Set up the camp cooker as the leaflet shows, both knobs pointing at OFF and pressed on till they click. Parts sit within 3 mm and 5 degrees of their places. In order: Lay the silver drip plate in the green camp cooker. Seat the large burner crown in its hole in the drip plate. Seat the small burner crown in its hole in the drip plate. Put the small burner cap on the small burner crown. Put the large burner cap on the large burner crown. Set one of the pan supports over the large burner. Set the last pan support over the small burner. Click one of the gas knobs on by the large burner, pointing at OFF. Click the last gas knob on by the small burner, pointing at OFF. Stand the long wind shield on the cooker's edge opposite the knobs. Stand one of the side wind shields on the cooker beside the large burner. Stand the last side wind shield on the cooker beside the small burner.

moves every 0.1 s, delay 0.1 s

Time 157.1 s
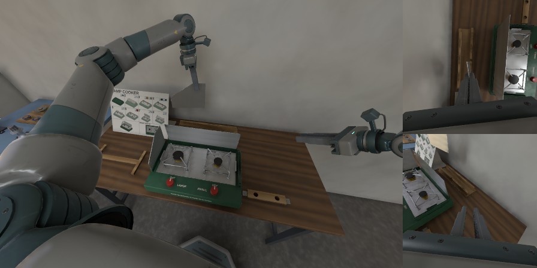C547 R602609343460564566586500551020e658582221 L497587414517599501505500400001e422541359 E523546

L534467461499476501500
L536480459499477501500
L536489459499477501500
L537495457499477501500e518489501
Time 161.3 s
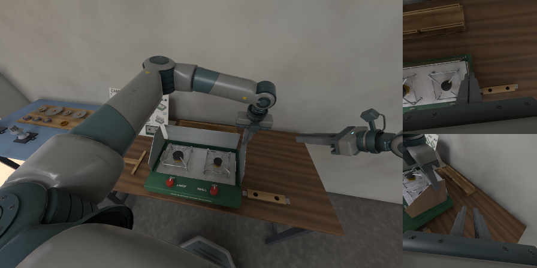C547 R602609343460564566586501551020e658582221 L551628352502599510598500481001e466551360 E523546

L500502505
L499501504501500499500
L499501501502500499500
L498502498503500499500
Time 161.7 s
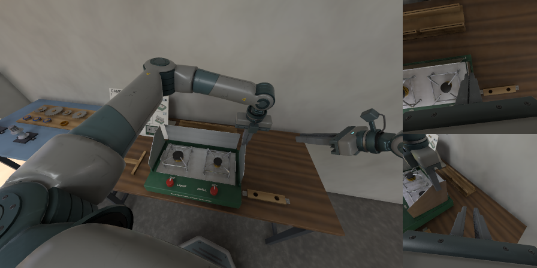C547 R602609343460564566586500551020e658582221 L551629353502599510598500481001e466551360 E523546

L498502497504500499500
L498503496505500499500
L498503495505500499500
hold
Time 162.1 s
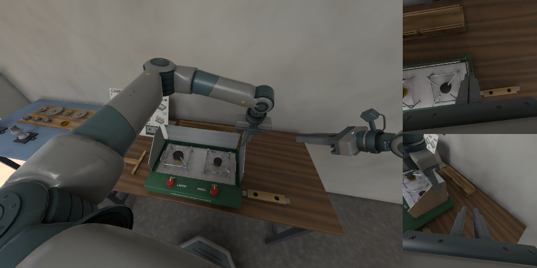C547 R602609344460564566586500551020e658582221 L551630353503599514598500481001e466551360 E523546

hold
hold
hold
L497501499
L495503498501500498500
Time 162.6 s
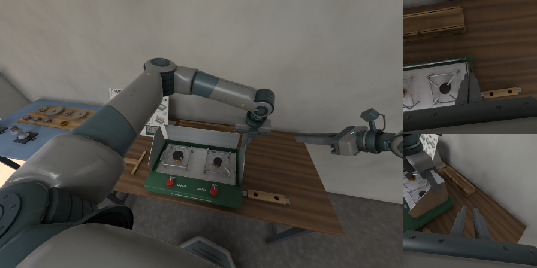C547 R602609344460564566586501551020e658582221 L551631352503599516598500481001e467551360 E523546

L495506498
L495508498
hold
L497504499
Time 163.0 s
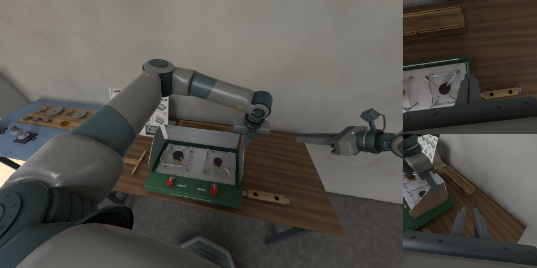C547 R602609344460564566586500551020e658582221 L550633351506598517598498481001e465553361 E523546

hold
hold
L497500499500499501519
hold
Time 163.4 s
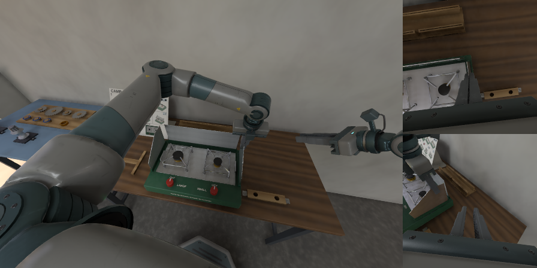C547 R602609344460564566586500551020e658582221 L550634351506598517598498481013e464553361 E523546

hold
hold
L500497499
L499488498
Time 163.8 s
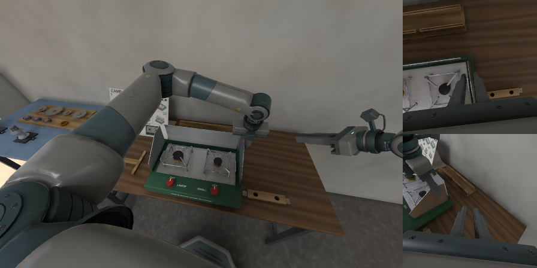C547 R602609344460564566586500551020e658582221 L550634351505598517598498482020e465553361 E523546

L498476497e501483499
L497464496
L496455496500501500506
L492446497502504499500
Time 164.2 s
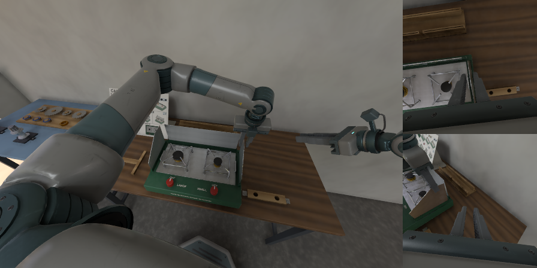C547 R602609343460564566586501551020e658582221 L549625351505598517598498481026e464547360 E523546

L486439499505508499510
L477436502509512497500
L468438505512515497509
L457447510513518495500
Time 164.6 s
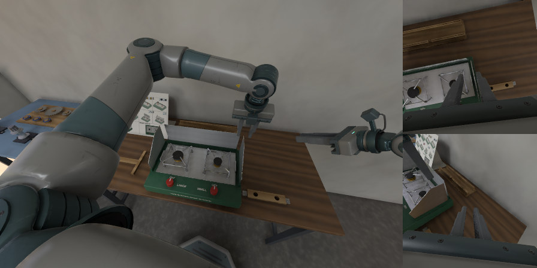C547 R602609344460564566586501551020e658582221 L543604352511596525595498469045e456535360 E523546

L449459513513519495506
L445474515513518495500e425491495
L445484515512516495504
L444491514511516495500
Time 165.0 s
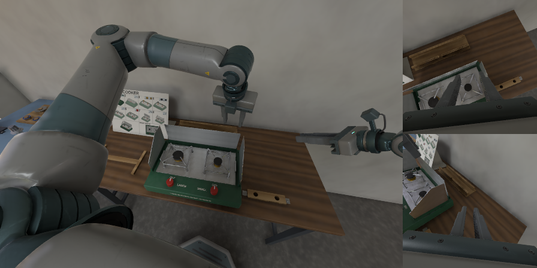C547 R602609344460564566586500551020e658582221 L527595357522591535587498451055e434531359 E523546

L442495514510515494506
L438497515510516493500
L435497515510516493504e397524465
L432497515510517492500e396528453
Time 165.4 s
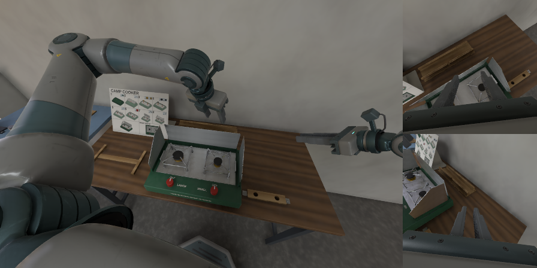C547 R602609344460564566586501551020e658582221 L511594361533586539578498438065e405537353 E523546

L433497513510516492500e397528443
L438498511509515492500
L443498509508513493503
L443499508508513493500
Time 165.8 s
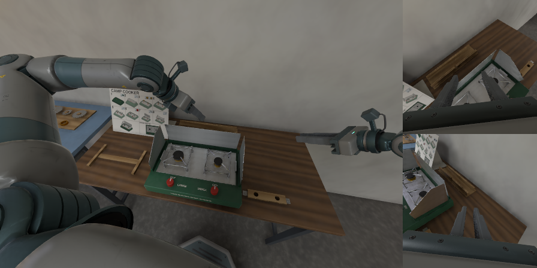C547 R602609344460564566586500551020e659582221 L489594366549578540565498424068e375545335 E523546

L440501507508514492500
L438507501508516491500
L440512494509516490500
L451515488508514491500
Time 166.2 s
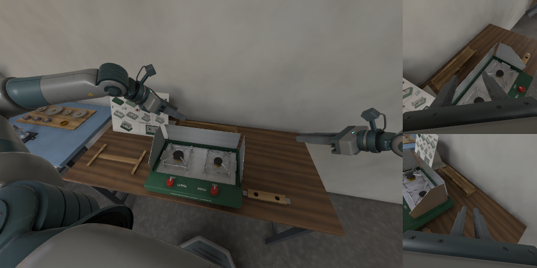C547 R602609344460564566586500551020e658582221 L473596367560571537553499415068e354554310 E523546

L465516486506511492503
L481511489
hold
L497502497
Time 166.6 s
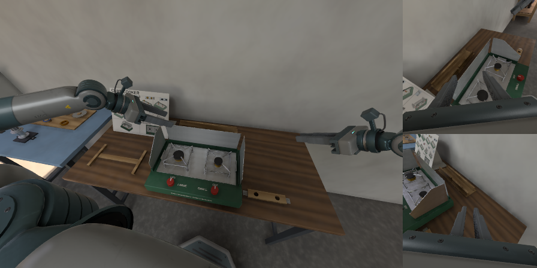C547 R602609344460564566586500551020e659582222 L465600364569564534545499411071e346557296 E523546

hold
hold
hold
L500499498
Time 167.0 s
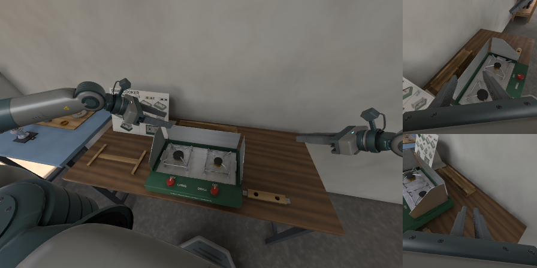C547 R602609344460564566586500551020e659582222 L464600363569564534545499411071e346557295 E523546

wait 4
L501500498
L502500498
hold
hold
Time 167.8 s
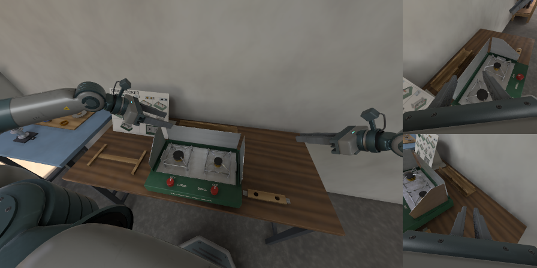C547 R602609344460564566586500551020e659582222 L465600363569564534545499411071e346557295 E523546

L500499498
hold
hold
hold
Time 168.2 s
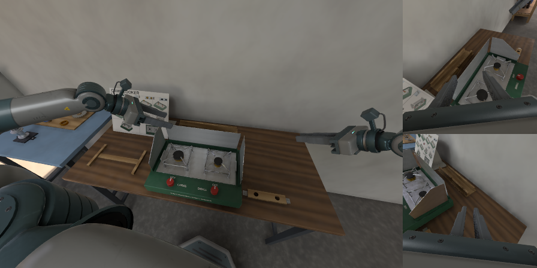C547 R602609344460564566586500551020e659582222 L465600363569564534545499411071e346557295 E523546

hold
hold
hold
hold
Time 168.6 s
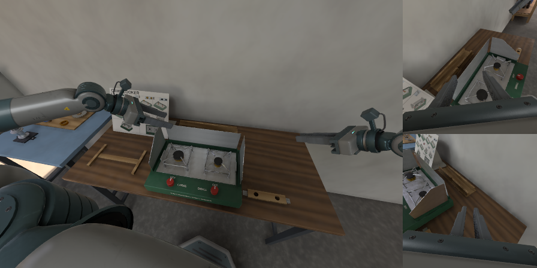C547 R602609344460564566586500551020e659582222 L465600363569564534545499411071e346557295 E523546

done
